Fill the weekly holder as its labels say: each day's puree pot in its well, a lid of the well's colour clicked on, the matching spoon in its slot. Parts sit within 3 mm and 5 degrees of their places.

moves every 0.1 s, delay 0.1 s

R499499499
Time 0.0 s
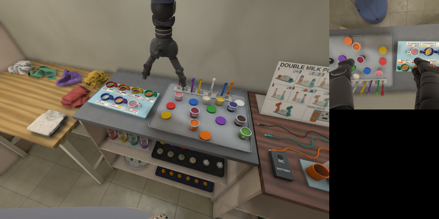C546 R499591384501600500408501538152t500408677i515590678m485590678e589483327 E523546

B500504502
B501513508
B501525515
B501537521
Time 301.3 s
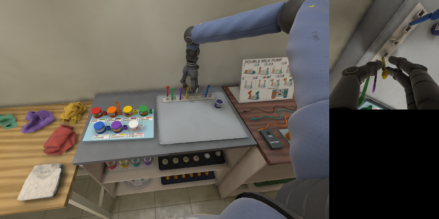C546 R540657447501600492567494426008t500485675i515520678m485512675e605527376 E485546

Rt500504499m500497499
Rt500505499m500497499
Rm500496499
R499497499t500504499
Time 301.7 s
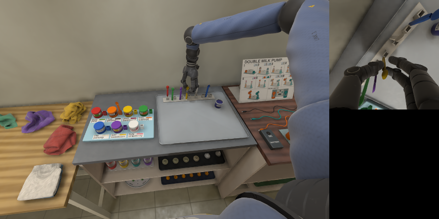C546 R540657447501600492567494426003t500489675i515520678m485510675e605527376 E485546

R499489499
R499479498m500496498
R499467498
R500458498
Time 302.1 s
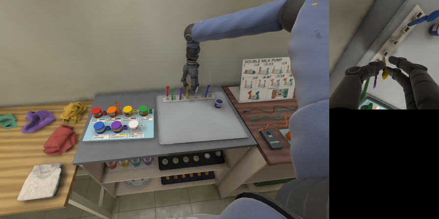C546 R540653447500600492567494426002t500490675i515520678m485510675e605525375 E485546

R499451499500499500500
R497448498e497476494
R485453493e492477496
R472463487e486483500
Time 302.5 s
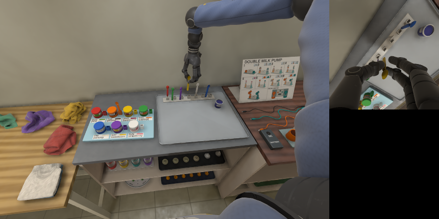C546 R540633447500600493567494426002t500490675i515520678m485510675e607515372 E485546

R460477481e481490504
R453488478500499500500e479494506
R451494477e476497508
R450495476499499500500e470488506
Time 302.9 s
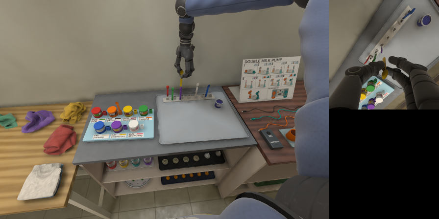C546 R524622440500600493568494427002t500490675i515520678m485510675e601508373 E485546

R449496475e467488506
R450496475500499500500e469495507
R450498475500499501500e472502508
R451500476500499501500e471503508
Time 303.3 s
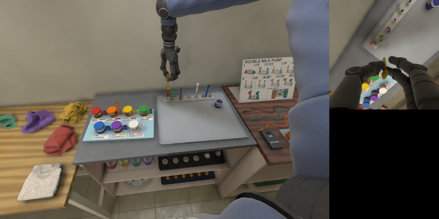C546 R503621429501600493569494428002t500490675i515520678m485510675e588503375 E485546

R451502476e469504508
R450503476e466506508
R450506476500499501500e465508508
R451510476e465510508
